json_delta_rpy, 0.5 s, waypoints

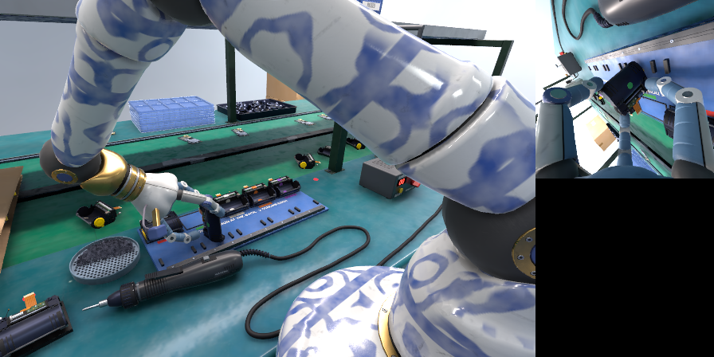R 501 69 68, -7 -76 -65, 79 35 -50, 68, tips 0 -43 147, 35 21 146, -37 22 146. Base. Camera 41 283 399, 69 -57 -44, -63 -78 3

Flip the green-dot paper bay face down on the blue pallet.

{"arm": {"position": {"x": 0.0, "y": 0.2, "z": -0.2}, "grip": 0.32, "thumb": {"thumb_x": 0.0, "thumb_y": 7.4, "thumb_z": -1.3}, "index": {"index_x": -6.7, "index_y": -4.4, "index_z": -1.4}, "middle": {"middle_x": 8.5, "middle_y": -6.2, "middle_z": -1.2}}, "base": {"forward": 0.1, "left": 0.0, "turn_left": 0.0}}
